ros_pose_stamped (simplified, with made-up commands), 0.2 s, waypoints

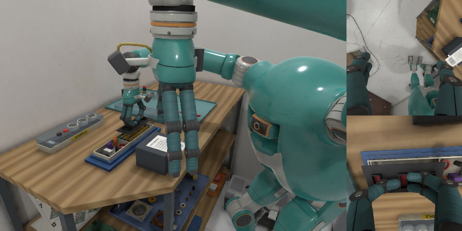R 549 -221 69, -4 1 -100, 66 75 -2, 11, tips 0 -16 130, 12 12 131, -12 12 131. L 522 264 288, 0 0 -100, 0 -100 0, 126, tips 0 75 145, 12 -74 147, -12 -74 147. Base. Camera 593 555 462, -22 -88 -42, -97 23 3
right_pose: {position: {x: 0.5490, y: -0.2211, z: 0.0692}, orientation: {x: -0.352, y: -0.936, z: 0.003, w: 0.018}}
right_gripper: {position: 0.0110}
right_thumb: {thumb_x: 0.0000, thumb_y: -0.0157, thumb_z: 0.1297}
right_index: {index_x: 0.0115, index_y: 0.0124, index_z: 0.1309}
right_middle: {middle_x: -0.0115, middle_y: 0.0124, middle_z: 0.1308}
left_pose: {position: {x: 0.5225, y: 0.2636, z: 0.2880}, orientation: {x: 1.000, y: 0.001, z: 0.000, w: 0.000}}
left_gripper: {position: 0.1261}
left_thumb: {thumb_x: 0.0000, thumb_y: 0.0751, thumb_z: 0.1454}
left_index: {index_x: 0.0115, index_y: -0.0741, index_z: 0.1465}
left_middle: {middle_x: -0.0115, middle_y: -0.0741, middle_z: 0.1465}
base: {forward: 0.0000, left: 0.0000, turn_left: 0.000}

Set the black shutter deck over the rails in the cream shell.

right_pose: {position: {x: 0.5490, y: -0.2211, z: 0.0593}, orientation: {x: -0.355, y: -0.935, z: 0.002, w: 0.017}}
right_gripper: {position: 0.0000}
right_thumb: {thumb_x: 0.0000, thumb_y: -0.0058, thumb_z: 0.1237}
right_index: {index_x: 0.0115, index_y: 0.0044, index_z: 0.1268}
right_middle: {middle_x: -0.0115, middle_y: 0.0044, middle_z: 0.1268}
left_pose: {position: {x: 0.5222, y: 0.2632, z: 0.2882}, orientation: {x: 1.000, y: 0.001, z: 0.000, w: 0.000}}
base: {forward: -0.0001, left: 0.0001, turn_left: 0.000}
